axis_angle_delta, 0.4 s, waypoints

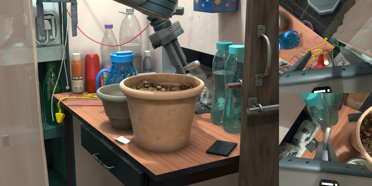R 579 -606 172, 8 -43 -90, -92 32 -23, 17. L 689 -77 277, 0 0 -100, 0 100 0, 128. Camera -933 -936 514, 92 30 -26, 31 -95 -1

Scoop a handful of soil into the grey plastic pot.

right position: -6.3 -2.3 9.1; rotation: -0.65 0.31 0.69 19.5; gripper: 0.0
left position: 0.0 0.0 0.0
